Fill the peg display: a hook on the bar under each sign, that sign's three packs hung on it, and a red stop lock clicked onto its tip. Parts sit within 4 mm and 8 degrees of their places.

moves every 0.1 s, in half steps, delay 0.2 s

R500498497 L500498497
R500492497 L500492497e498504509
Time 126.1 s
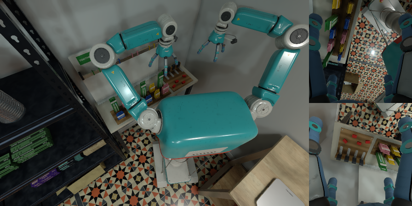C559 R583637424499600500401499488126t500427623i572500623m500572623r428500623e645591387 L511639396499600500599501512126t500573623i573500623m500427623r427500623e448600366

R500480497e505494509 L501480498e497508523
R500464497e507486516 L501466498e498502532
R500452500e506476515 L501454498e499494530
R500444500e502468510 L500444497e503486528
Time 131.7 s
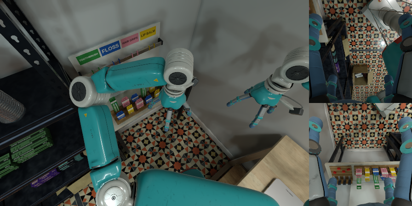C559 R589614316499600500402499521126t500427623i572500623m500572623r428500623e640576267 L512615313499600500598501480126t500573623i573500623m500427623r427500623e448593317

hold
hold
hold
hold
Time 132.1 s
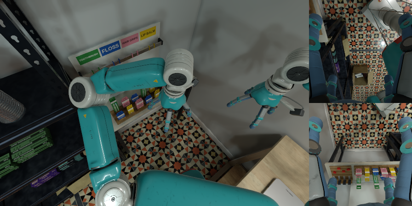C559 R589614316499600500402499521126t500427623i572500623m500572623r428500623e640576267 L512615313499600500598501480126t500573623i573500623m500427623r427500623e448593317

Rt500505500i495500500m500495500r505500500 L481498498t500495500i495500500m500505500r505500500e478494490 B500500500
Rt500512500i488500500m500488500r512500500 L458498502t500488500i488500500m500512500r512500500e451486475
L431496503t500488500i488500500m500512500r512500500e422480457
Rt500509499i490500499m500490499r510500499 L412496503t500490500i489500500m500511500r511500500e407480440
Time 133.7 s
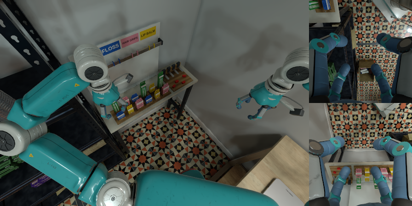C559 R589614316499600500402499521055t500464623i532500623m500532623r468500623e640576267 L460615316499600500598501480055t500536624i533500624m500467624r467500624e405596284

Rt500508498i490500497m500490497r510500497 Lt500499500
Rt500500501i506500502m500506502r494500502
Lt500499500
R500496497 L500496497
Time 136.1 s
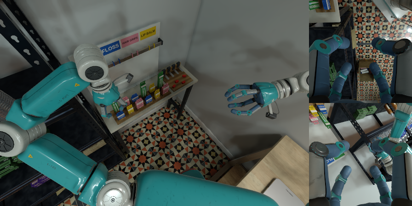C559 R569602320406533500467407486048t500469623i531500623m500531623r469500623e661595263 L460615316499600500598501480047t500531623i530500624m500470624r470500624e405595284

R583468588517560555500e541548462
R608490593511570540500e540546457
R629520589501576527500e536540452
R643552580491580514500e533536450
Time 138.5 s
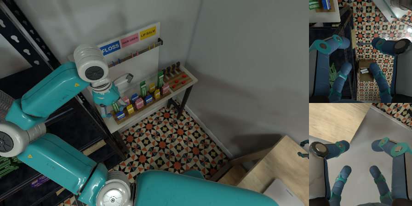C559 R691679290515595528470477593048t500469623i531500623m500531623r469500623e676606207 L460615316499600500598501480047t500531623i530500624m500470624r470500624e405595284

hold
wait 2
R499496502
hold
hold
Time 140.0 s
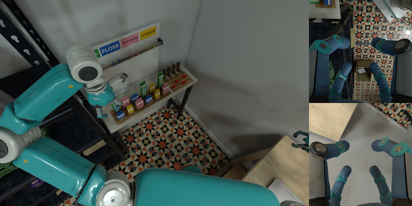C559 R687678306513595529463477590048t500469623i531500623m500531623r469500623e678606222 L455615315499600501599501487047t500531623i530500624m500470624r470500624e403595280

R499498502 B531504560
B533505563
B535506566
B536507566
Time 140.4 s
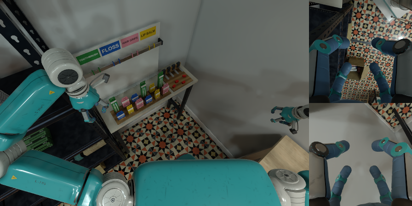C559 R672679344508595531448477582048t500469623i531500623m500531623r469500623e679606260 L442614311499600500600501505047t500531623i530500624m500470624r470500624e397595267

L498498499 B538509563
B538510561
B538511563
B537513562
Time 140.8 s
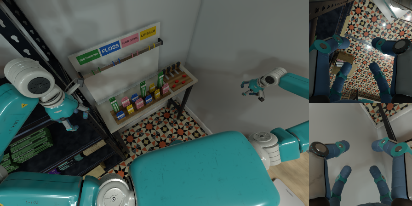C559 R643679390500595532429477567048t500469623i531500623m500531623r469500623e669606310 L428614303499600500596501529047t500531623i530500624m500470624r470500624e394595250

B535514559
B533516556
B532518552
B530519546
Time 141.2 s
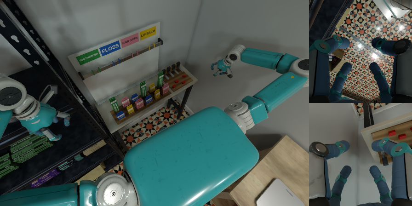C559 R598679434492595531414477546048t500469623i531500623m500531623r469500623e642606369 L414615292499600499585501553047t500531623i530500624m500470624r470500624e397595230

B527521541
B523523534
B521524526
R503496497 L501498498 B518525517
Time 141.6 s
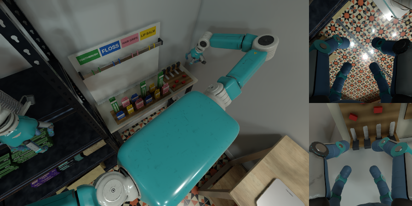C559 R563679455486595529407478530048t500469623i531500623m500531623r469500623e623606394 L407615284499600499574501567047t500531623i530500624m500470624r470500624e400595221

B515526509
B512527501
R504498498 B508528492
L504496498
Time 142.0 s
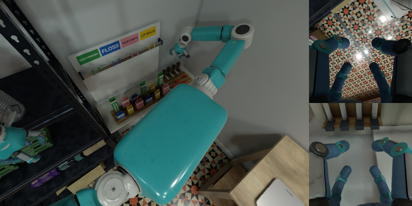C559 R537679465483595527404478518048t500469623i531500623m500531623r469500623e603606413 L403615276499600499565501576047t500531623i530500624m500470624r470500624e404595213

R507496495
hold
hold
hold
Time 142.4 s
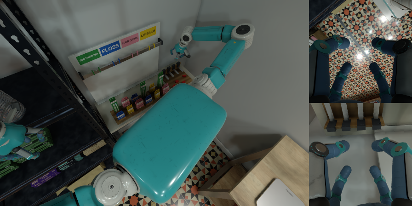C559 R542679464484595528405477521048t500469623i531500623m500531623r469500623e606606410 L402615279499600499567501574047t500531623i530500624m500470624r470500624e402595216

hold
hold
hold
hold
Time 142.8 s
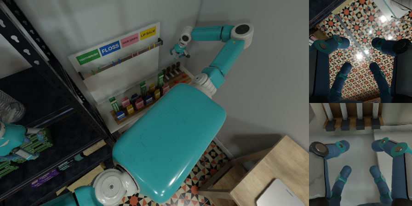C559 R541679465484595528405478521048t500469623i531500623m500531623r469500623e606606410 L402615279499600499567501574047t500531623i530500624m500470624r470500624e402595216

hold
R490516502 B500500500
R482536503500498500500
R470558502
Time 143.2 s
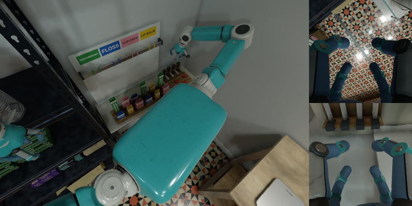C559 R541679465484595528405478520048t500469623i531500623m500531623r469500623e605607411 L402615279499600499567501574047t500531623i530500624m500470624r470500624e403595214

R467576509502498501500 L499498507500502500500
R459590516500498500500 L493500515
R455592517500496500500
R454586512502494501500 L503496493
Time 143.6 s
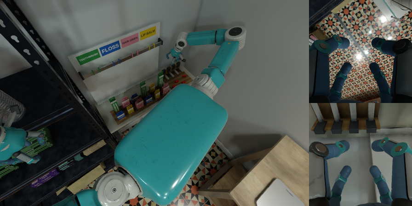C559 R534694466483595527404477518048t500469623i531500623m500531623r469500623e600617419 L403615279499600499567501574047t500531623i530500624m500470624r470500624e403595216

R457576509502494501500 L507496485
R463560511
R473542511500498500500 L498498499500498500500
R485520506
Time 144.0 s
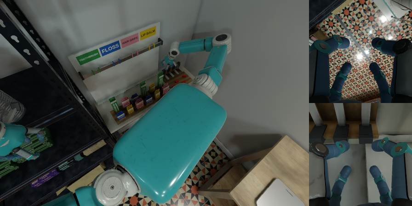C559 R524712469482595527404477515048t500469623i531500623m500531623r469500623e591632426 L402615279499600499567501574047t500531623i530500624m500470624r470500624e402595216

hold
hold
L503498497
R500500500
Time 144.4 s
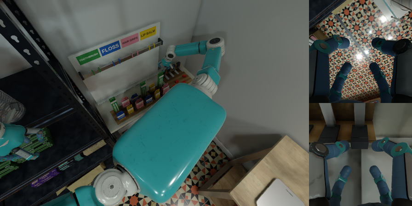C559 R521717471482595526404477515048t500469623i531500623m500531623r469500623e589635426 L402615279499600499567501574047t500531623i530500624m500470624r470500624e402595216

R503510500
R504522498
R504526498
R501526498
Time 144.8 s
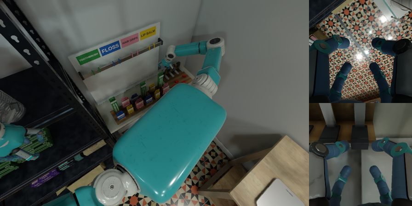C559 R522718471482595527404477515048t500469623i531500623m500531623r469500623e589635426 L402615279499600499567501574047t500531623i530500624m500470624r470500624e402595216

R501524498
R501520498
R501510498
hold
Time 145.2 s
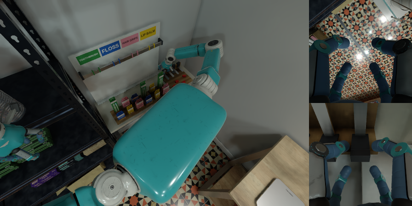C559 R522724471482595526404477515048t500469623i531500623m500531623r469500623e588639427 L402615279499600499567501574047t500531623i530500624m500470624r470500624e402595216

R500498500
hold
Rt500505500i496500500m500496500r504500500
Rt500512500i488500500m500488500r512500500
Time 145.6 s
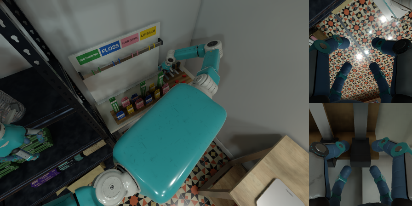C559 R522725471482595527404477515048t500469623i531500623m500531623r469500623e588640427 L402615279499600499567501574047t500531623i530500624m500470624r470500624e402595216

Rt500512500i488500500m500488500r512500500
Rt500511500i487500500m500487500r513500500
Rt500504498i494500498m500494498r506500498
Rt500507496i492500495m500491495r509500495
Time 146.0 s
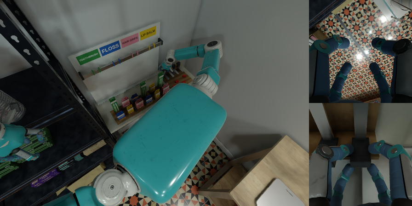C559 R522725471482595527404477515031t500479623i523500624m500523624r477500624e587640427 L402615279499600499567501574047t500531623i530500624m500470624r470500624e402595216

Rt500510494i487500492m500486492r514500492
hold
Ri487500494
Rt500508496r512500494
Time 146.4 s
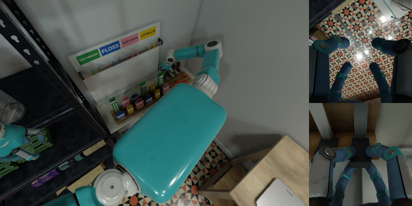C559 R522726471482595526404477515024t500482622i519500622m500519623r481500622e587640427 L402615279499600499567501574047t500531623i530500624m500470624r470500624e402595216

hold
hold
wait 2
R503494500
R503494500502500501500
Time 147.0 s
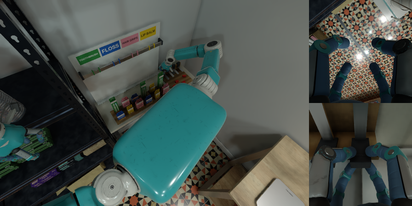C559 R522726471482595526404477515024t500482622i519500622m500519623r481500622e587640427 L402615279499600499567501574047t500531623i530500624m500470624r470500624e402595216

hold
hold
R501474498
R504454495
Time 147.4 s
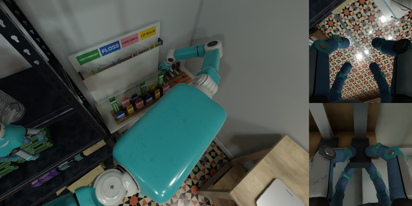C559 R522725471481595526404477515024t500482622i519500622m500519623r481500622e588640427 L402615279499600499567501574047t500531623i530500624m500470624r470500624e402595216

R504438488
R503432477498500499500
R494416472497500497500m500489495r511500495
R484404469495500496500
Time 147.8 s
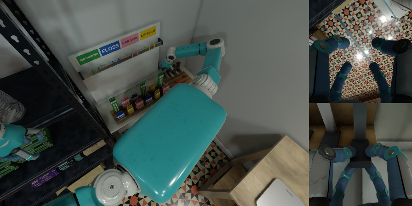C559 R523718470481595527404477515023t500482622i519500622m500518622r482500622e590635426 L402615279499600499567501574047t500531623i530500624m500470624r470500624e402595216

R477396468495500496500e497454497
R474396469495500496500
R473396473
R472396477497498497500i488499494r510499496
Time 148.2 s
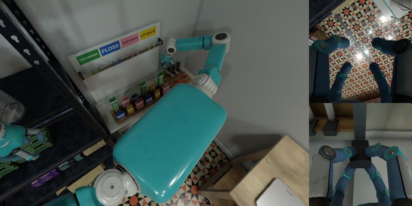C559 R519698463483596524403479516023t500482622i519500622m500518622r482500621e592625425 L402615279499600499567501574047t500531623i530500624m500470624r470500624e402596216

R470394480
R469394485498500499500
R465394489497500497500
R464396494495500496500i488499494m501490496r510499496
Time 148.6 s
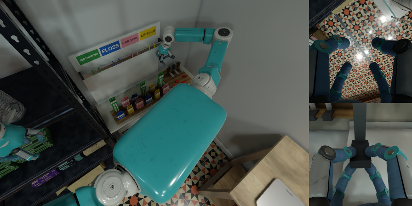C559 R512673457485596522403481515023t500482622i519500622m500518622r482500622e588618425 L402615279499600499567501574047t500531623i530500624m500470624r470500624e402596216

R459402506495500496500i488499494m501490496r510499496
R455412517497500497500i488498494m501490496r510498496
R460436521i488498494m501490496r510498496
R472462519498500499500i488498494m501490496r510498496e454488509
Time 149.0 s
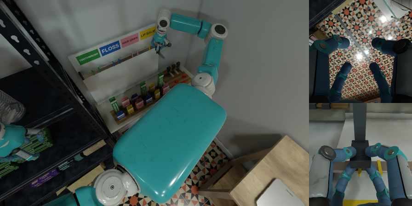C559 R505653457487597519403484516023t500482622i519500622m500518622r482500622e580616428 L402615279499600499567501574047t500531623i530500624m500470624r470500624e402596216

R488482511i487498494m501490496r510498496
Rt500509496i487498494m501490496r510498496
Ri487498494m501490496r510498496
R500498500i487498494m501490496r510498496
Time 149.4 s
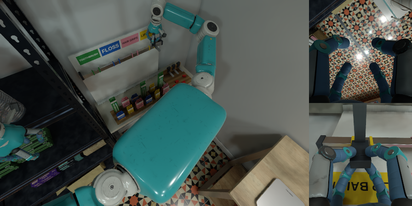C559 R498644461488598517402485516023t500482622i519500622m500518622r482500622e570614431 L402615279499600499567501574047t500531623i530500624m500470624r470500624e402595216

Ri487498494m501490496r510498496
R500500500i487498494m501490496r510498496
R493510505497502500500i487498494m502490496r510498496
R486524511494502501500i487498494m502490496r510498496
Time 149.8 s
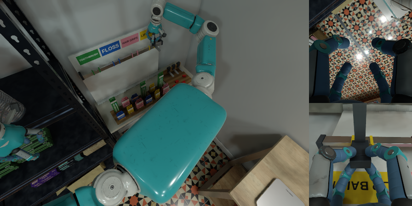C559 R498644461488598517402485516023t500482622i519500622m500518622r482500622e570615431 L402615279499600499567501575047t500531623i530500624m500470624r470500624e402595216

R487532513i487498494m502490496r510498496
R492532507i487498494m502490496r510498496
R499528502i487498494m502490496r510498496
R501524498i487498494m502490496r510498496
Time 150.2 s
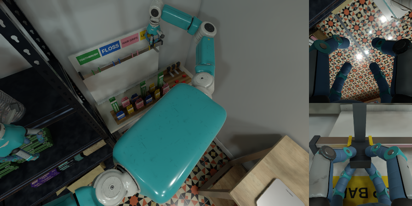C559 R496649463488598515403485517023t500482622i519500622m500518622r482500622e568617431 L402615279499600499567501575047t500531623i530500624m500470624r470500624e402595216

R500522500i487498494m502490496r510497496
R502522501i487498494m502490496r510497496
Ri487497493m502490495r510497496
R501502498i487497493m502490495r510497496
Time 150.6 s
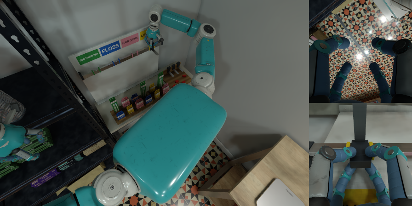C559 R496655463488598515403485517023t500482622i519500622m500518622r482500622e568619432 L402615279499600499567501575047t500531623i530500624m500470624r470500624e402595216

Ri487497493m502490495r510497496
R500498500i487497494m502491496r510497496
Rt500507497i490498495m501493497r507498497
R500496500t500502499i496499499m500498499r502499499
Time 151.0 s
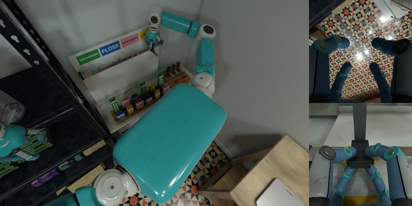C559 R496657463488598515403485517023t500482622i519500622m500518622r482500622e569620432 L402615279499600499567501575047t500531623i530500624m500470624r470500624e402595216

Rt500499500i501500500m500501500r499500500
Rt500498500i502500500m500502500r498500500
Rt500497500i503500500m500503500r497500500
Rt500496500i504500500m500504500r496500500
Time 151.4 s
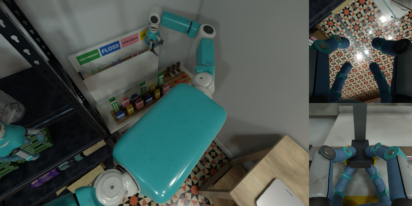C559 R496657463488598515403485517026t500481622i520500622m500519622r480500622e568620432 L402615279499600499567501575047t500531623i530500624m500470624r470500624e402595216

Rt500493500i507500500m500507500r494500500
Rm500506501r495500501
Ri504500501r496500501
hold
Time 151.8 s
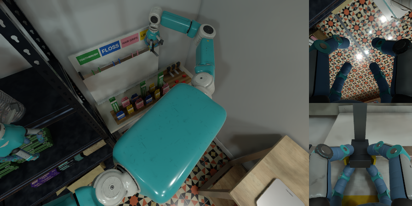C559 R495657463488598515403485517034t500476623i524500622m500523622r477500622e568620432 L402615279499600499567501575047t500531623i530500624m500470624r470500624e402595216

R503498497
Rr499500500
Rt500500501
hold
